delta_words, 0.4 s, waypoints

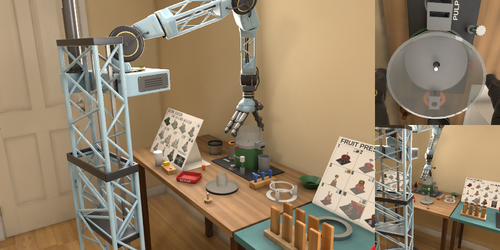R 299 503 1744, -1 100 -2, -87 -2 -49, 152, tips 0 -90 177, 30 123 158, 0 88 179, -30 121 160. Camera 707, -1 25 97, 100 5 0

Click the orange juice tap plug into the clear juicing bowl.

R up 30t500500500i500502498m500500500r500504496
